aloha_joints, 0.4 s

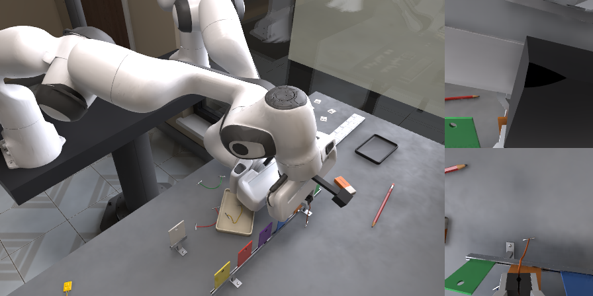R joints 6 71 30 42 -23 57 -152, 863 -78 886, 21 21 -96, -6 -97 -22, 1. L joints 35 68 -3 58 -133 43 -34, 833 -74 877, 100 -6 -3, -6 -100 0, 1. Camera 1052 -575 1458, -51 57 -65, 75 66 0
[0.605, 1.183, -0.051, 1.018, -2.320, 0.747, -0.597, 0.01, 0.099, 1.242, 0.526, 0.725, -0.407, 0.987, -2.656, 0.02]

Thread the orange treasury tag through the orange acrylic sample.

[0.605, 1.180, -0.052, 1.023, -2.320, 0.748, -0.596, 0.00, 0.100, 1.246, 0.526, 0.718, -0.407, 0.990, -2.658, 0.16]
